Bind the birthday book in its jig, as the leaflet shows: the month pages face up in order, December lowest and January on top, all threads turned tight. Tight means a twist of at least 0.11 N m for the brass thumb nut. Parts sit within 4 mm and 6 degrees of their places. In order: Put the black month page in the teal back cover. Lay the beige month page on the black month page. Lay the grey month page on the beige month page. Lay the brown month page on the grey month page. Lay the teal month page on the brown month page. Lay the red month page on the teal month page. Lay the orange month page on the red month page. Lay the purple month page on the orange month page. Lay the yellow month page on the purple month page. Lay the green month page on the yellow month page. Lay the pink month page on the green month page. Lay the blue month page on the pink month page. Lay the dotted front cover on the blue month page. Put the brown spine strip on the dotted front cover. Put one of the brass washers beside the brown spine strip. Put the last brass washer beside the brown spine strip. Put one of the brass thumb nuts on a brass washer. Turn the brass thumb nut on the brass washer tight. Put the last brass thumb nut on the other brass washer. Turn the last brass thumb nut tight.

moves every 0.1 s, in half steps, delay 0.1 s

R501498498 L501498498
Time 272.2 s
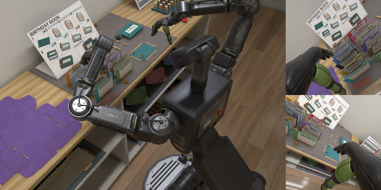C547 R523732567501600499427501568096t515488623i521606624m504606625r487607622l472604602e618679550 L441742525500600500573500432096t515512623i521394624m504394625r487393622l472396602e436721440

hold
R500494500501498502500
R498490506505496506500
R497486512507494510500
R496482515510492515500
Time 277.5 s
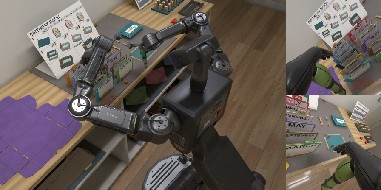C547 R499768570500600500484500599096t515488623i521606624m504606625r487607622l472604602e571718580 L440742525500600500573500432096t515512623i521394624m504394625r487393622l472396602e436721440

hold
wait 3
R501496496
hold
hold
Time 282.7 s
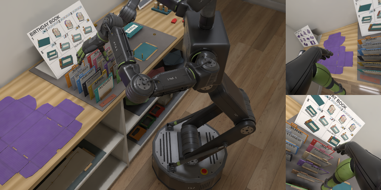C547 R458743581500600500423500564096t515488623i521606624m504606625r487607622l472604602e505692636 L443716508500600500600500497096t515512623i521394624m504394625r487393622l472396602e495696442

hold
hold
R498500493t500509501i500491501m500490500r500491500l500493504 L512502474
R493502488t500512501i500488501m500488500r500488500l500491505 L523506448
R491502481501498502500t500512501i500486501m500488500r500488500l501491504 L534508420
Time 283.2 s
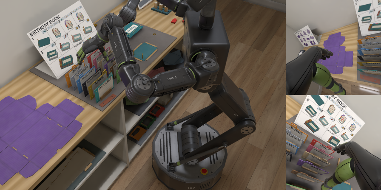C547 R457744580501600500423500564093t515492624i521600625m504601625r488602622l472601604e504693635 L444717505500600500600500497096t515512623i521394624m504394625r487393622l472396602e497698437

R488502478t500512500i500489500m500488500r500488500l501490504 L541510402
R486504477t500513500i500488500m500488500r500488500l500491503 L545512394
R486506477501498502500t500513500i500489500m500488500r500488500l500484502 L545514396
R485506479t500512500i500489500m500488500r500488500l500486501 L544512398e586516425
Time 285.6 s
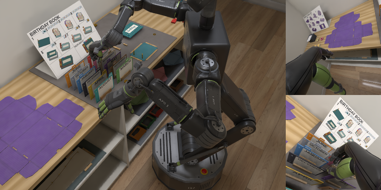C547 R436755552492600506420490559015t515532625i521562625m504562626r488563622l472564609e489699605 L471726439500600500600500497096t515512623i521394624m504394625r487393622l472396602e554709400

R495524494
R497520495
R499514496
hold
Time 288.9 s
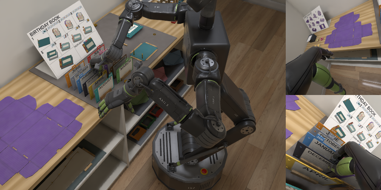C547 R435775550492599506420490559000t515541624i521554625m504555625r487555622l472552610e488709601 L472726439500600500600500497096t515512623i521394624m504394625r487393622l472396602e554709400

R504480501i499482492r501494497
R502458501t504529484
R504428501499496502500
R503404503500492500500t504530484r501495498
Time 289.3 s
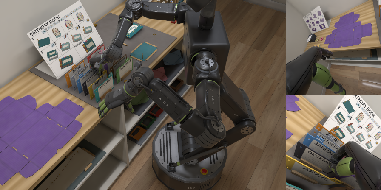C547 R435770550492599506419490558000t515543623i519554625m505554625r487554622l472551609e488705602 L472726439500600500600500497096t515512623i521394624m504394625r487393622l472396602e554709400

R501388504500490500500i501481491r500498499
R503382505500488500500t504528485i501479490
R513388518496488493500
R526404539490490485500
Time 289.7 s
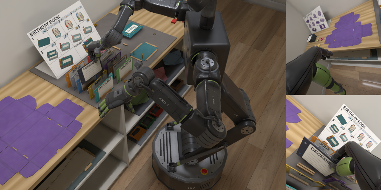C547 R436746550492600505414490551000t517543623i521555626m505553625r488552620l472551609e492692608 L472726439500600500600500497096t515512623i521394624m504394625r487393622l472396602e554709400

R544446569483496474500
R560490594477500464500
R565512604474504459500
R567516605472506459500
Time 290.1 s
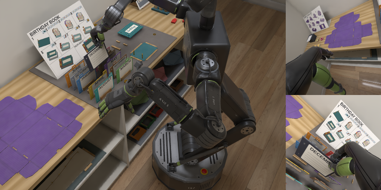C547 R446737565513599491414516548000t517543623i522555626m505553625r487552621l472551609e500692629 L472726439500600500600500497096t515512623i521394624m504394625r487393622l472396602e554709400

R570516604475506457500
R570516604475504457500t501528485 L502498499
R570518604475504457500
R569520606475506457500
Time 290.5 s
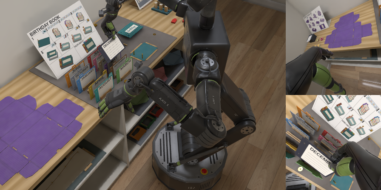C547 R462740587541587472426550545000t517543623i522555626m505553625r487552621l472551609e514699648 L472726439500600500600500497096t515512623i521394624m504394625r487393622l472396602e554709400

R569520606473506457500
R570522604473504457500
R570526602474504459500
R570532597476504460500
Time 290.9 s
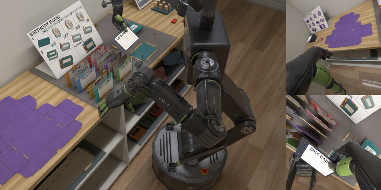C547 R478744609564562455448578534000t517543623i522555626m505553625r487552621l472551609e529706659 L472726439500600500600500497096t515512623i521394624m504394625r487393622l472396602e554709400

R565550592476504460500
R559570584476504462500
R552588571479504465500
R545594559482504468500e502526501
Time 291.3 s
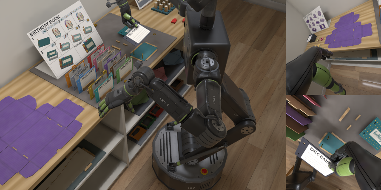C547 R491755628576532443475595520000t517543623i522555626m505553625r487552621l472551609e536714662 L472725439500600500600500497096t515512623i521394624m504394625r487393622l472396602e554709400

R537584546486502475500
R526562533490502483500
R514534517495500490500
R505508504
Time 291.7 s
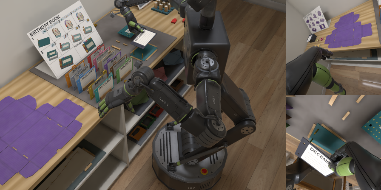C547 R498771637578512439492599510000t517543623i522555626m505553625r487552621l472551609e535718661 L472725440500600500600500497096t515512623i521394624m504394625r487393622l472396602e554709400

hold
hold
hold
R502498501
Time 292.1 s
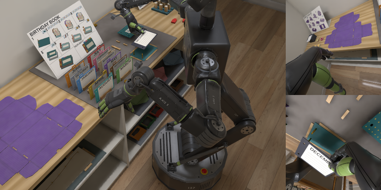C547 R498771637579512440492599510000t517543623i522555626m505553625r487552621l472551609e535718661 L472725439500600500600500497096t515512623i521394624m504394625r487393622l472396602e554709400

hold
R501498498
hold
hold
hold
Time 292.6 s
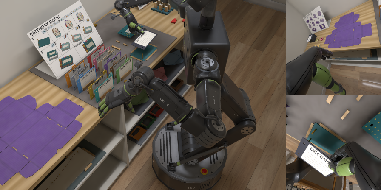C547 R498771637579512440492599510000t517543623i522555626m505553625r487552621l472551609e534718661 L472725439500600500600500497096t515512623i521394624m504394625r487393622l472396602e554709400

R500510500501500502500
R498520501505498504500
R497524503506498502500
R497522503506498502500t500528485i497479489r501499500
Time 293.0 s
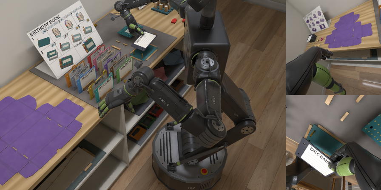C547 R497775637579515441491599513000t517543623i522555626m505553625r487552621l472551609e533719661 L472725439500600500600500497096t515512623i521394624m504394625r487393622l472396602e554709400

R498522501506496502500
R498522501505496504500
R498512499
R500502500
